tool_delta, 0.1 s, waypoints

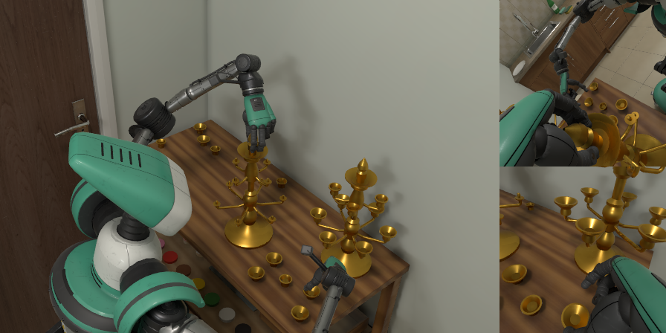R 219 1258 1155, -40 86 31, 58 -3 82, 38, tips 15 11 125, 15 83 125, 6 44 74, -10 40 66, -21 39 60. L 45 1002 1412, 1 100 0, -32 0 95, 23, tips 17 -27 124, 24 -65 125, 6 -64 125, -9 -40 60, -21 -40 54. Base. Camera 1336, 2 61 79, 100 -4 0

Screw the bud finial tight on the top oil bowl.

R500500500500500500499t500500500i500500500m501500500r500499500l500499500 L500500500501500507501t499499500i499500500m500498500r500500501l501500499 B500500500
